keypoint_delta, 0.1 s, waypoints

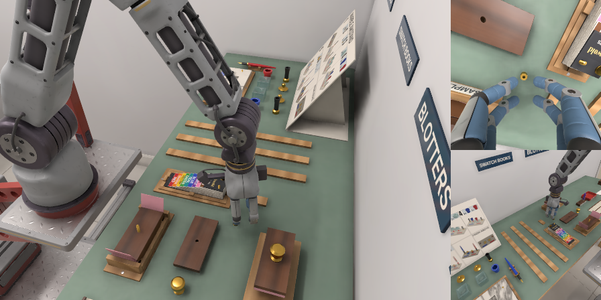R 42 608 497, 7 100 1, -8 -1 100, 24, tips 19 -20 147, 18 20 146, -18 20 146, -18 -20 146. Base. Camera 1498, 0 65 76, 100 0 0

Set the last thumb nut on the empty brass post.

R500501498501500494500501503t500499499i500500501m500499500r500500500 B500501500
